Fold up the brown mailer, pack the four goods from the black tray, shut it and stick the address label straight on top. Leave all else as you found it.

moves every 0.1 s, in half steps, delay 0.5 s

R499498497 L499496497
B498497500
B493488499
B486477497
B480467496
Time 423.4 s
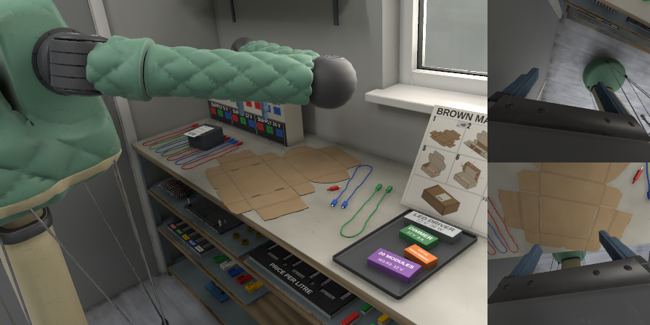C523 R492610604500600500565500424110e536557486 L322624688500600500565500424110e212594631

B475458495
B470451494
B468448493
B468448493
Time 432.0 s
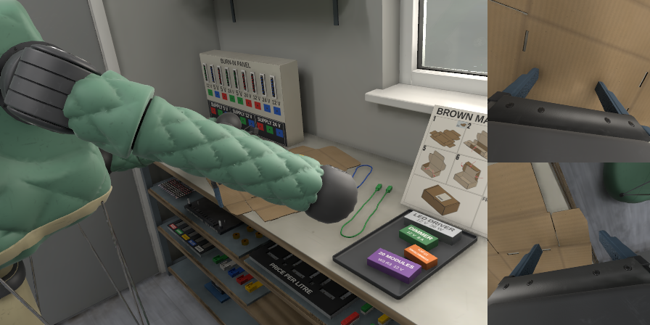C523 R472663560506600502407507463110e525603446 L484668609525596511539500408109e347637615

R495496516 L509506536500512500500
L507514523
L504522509500504500500
hold
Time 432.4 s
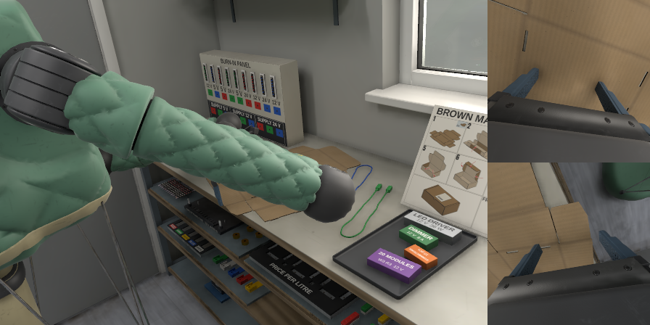C523 R472663566505600502405506469110e523605452 L484667610524596510538500407110e347637616

L502524504
hold
hold
hold
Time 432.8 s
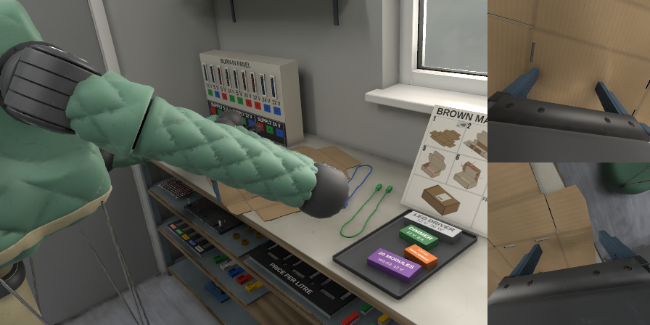C523 R471662568506600502405506470110e522605454 L485668614525597509533500406110e348635618

hold
hold
R500514500502502501500
R502528501503504499500
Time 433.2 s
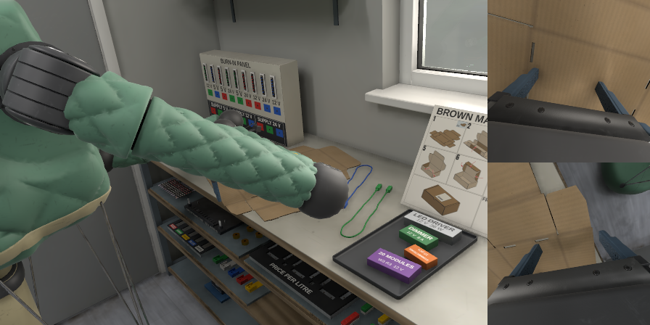C523 R471663568506600502405506470110e522605454 L485668614524597508533500406110e348634618

R503524499
R503512502
R505504503
R508498502502500501500
R506496501514498504500
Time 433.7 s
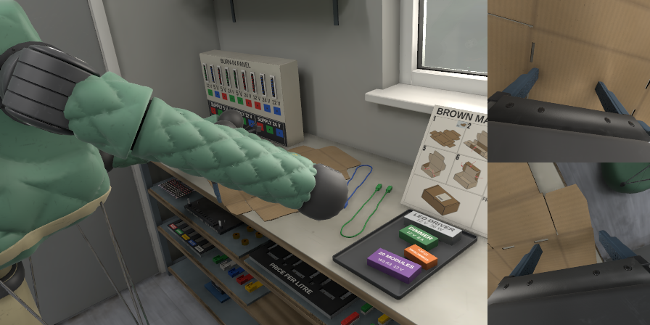C523 R471666568505600502404506471110e522607453 L485668614524597508533500406110e348635618

R504496500525498508500
R504496500533498510500
R504492500533496507500
R502488504524490495500
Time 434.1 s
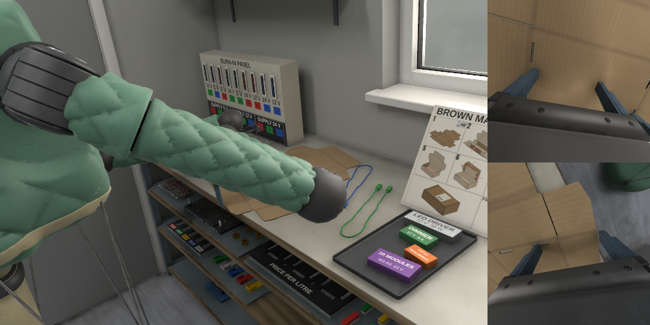C523 R472668569505600503404506471110e521607453 L485668614524597508533500406110e348634618

R500482507514488480500
R500476504509492468500 L500524504
R499468502511498465500
R499462502515498467500
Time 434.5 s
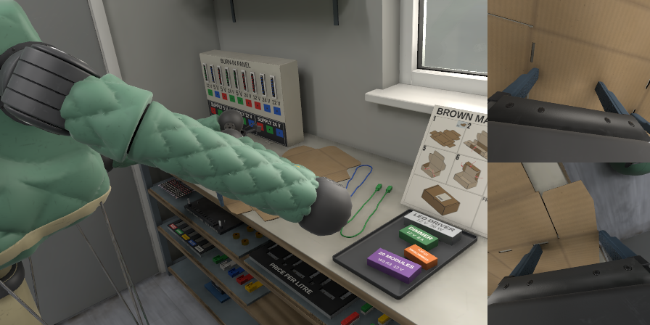C523 R473667569498597524405506471110e522609440 L485668614524597508533500406109e348635618

R503456502518498473500
R510456503516496484500
R512460503514496496500
R521462508511496502500e517474482
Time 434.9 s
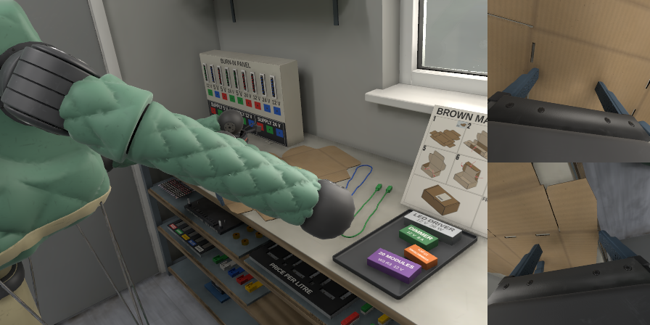C523 R472663569515593533410526467110e522608440 L486668614524597508533500406109e348634618

R527464509509496505500
R541468513505500515500
R558478515504502525500
R569496521499502530500
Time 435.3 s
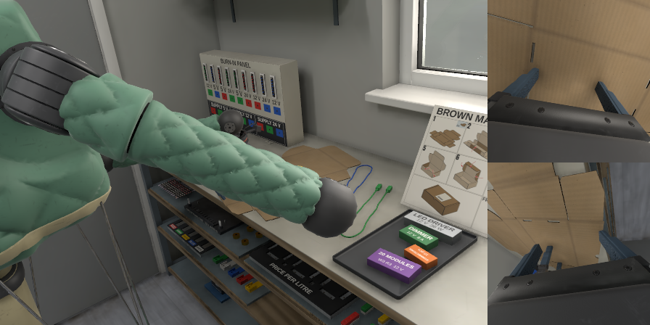C523 R474654570525586544414541468110e524606438 L486668614524597509533500406109e348634618

R575516523492502530500
R573538526488500532500
R563550523491500532500
R548550517495500520500
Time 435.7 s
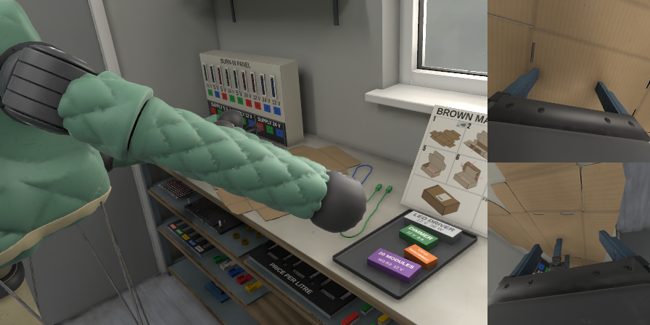C523 R483648573516587548411533470110e527600433 L486668614524597509533500406109e348634618

R529542510
R510522503
R494498499
R460472488499500497500
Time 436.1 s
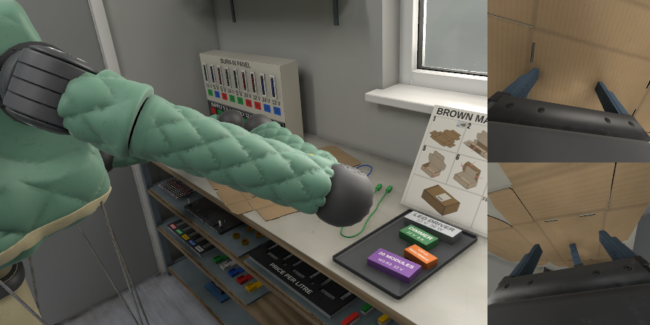C523 R499656578495591542405509469110e529597433 L486668614524597509533500406109e348634618

R431458476497500498500e506492501
R416468461492500498500
R422488447490500497500
R450508431490500497500
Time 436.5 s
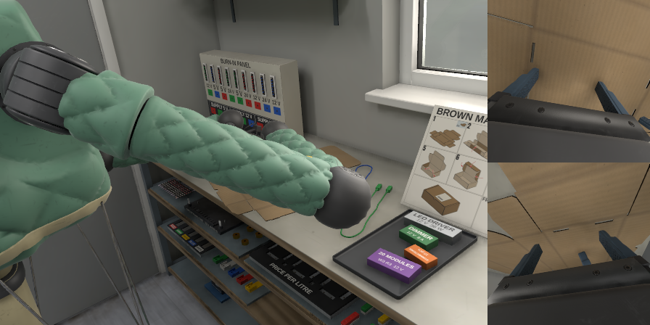C523 R502661579492591541405506469110e528598433 L486668614524597509533500406109e348634618

R485518422490500497500
R524518435492502498500
R551512465
R563506500500500500500
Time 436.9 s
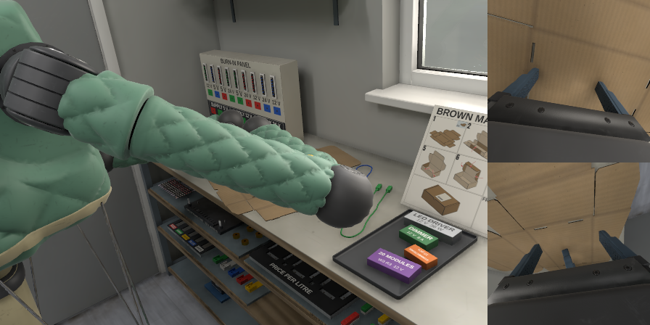C523 R487655571494593537405506469110e528598431 L486668614524597509533500406109e348635618

R561502526503498502500
R551498548505498503500e505494526
R536498558508500502500e503500539
R516498567511500502500
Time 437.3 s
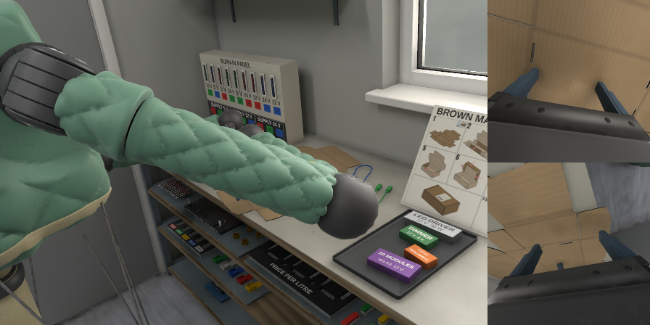C523 R490659558496595532405507469110e529596421 L486668614524597509533500406109e348635618

R496498570510500503500
R477496568508500502500
R460496560509500501500
R445498547508500502500
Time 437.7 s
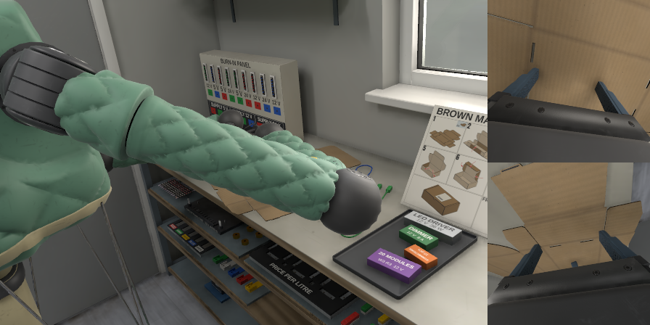C523 R501659567494593536405506469110e530595425 L486668614524597509533500406109e348634618

R441498530
R456498516
R488498505501500498480
R533498503498500499500
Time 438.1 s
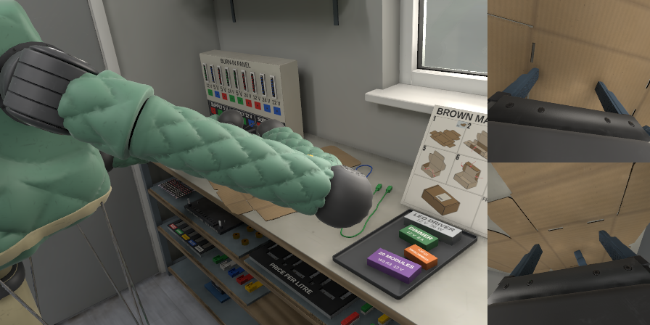C523 R497659581492590542405506469110e528599435 L486668614524597509533500406109e348635618

R573500506493502500500
R594500506490502501500
R592500501490502501460e517468510
R581498476487500499460
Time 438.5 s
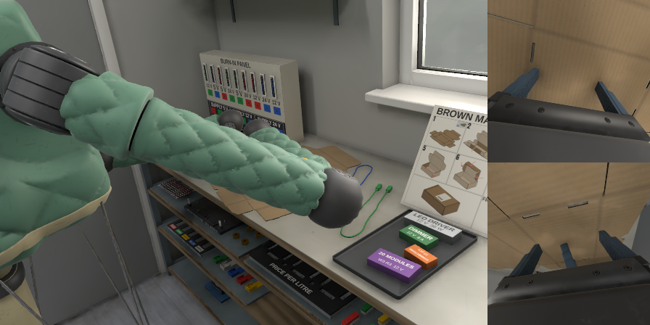C523 R489659585492590544405506469110e526602440 L486668614524597509533500406109e348635618

R574496448480500498460
R563496428477500496470
R556494419477500496500
R544502428475502495500
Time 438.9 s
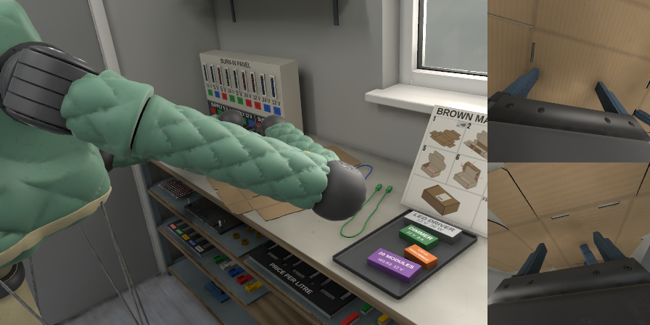C523 R507660586491592538405504470069e529597441 L486668614524597509533500406109e348634618

R536510442473506491500
R531516451470508487500
R523518460472510488500
R511512477483506493500
